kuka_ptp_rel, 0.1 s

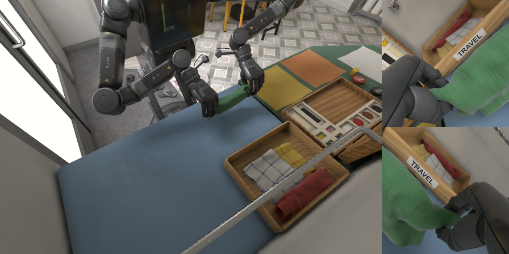R joints 51 34 -70 132 5 -91 65, 428 -64 95, 31 0 -95, 93 19 30, 0, tips 16 40 123, 21 55 125, 4 55 125, -13 50 122, -28 52 109. L joints 97 47 -120 136 13 -74 100, 429 136 96, 31 0 -95, -94 18 -30, 0, tips 16 -41 123, 21 -56 125, 4 -55 124, -13 -51 122, -28 -53 109. Torso joints 263. Base. Camera 793 -368 663, -50 29 -82, 52 85 -2

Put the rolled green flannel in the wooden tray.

R: PTP_REL {A1 0.30, A2 0.21, A3 0.31, A4 -0.39, A5 -0.45, A6 0.93, A7 -0.11}
R: GRIP(0.0)
R: SET_index({index_x -0.1, index_y -1.1, index_z 0.4})
L: PTP_REL {A1 0.19, A2 0.17, A3 0.35, A4 -0.56, A5 -0.47, A6 0.51, A7 -0.16}
L: GRIP(0.3)
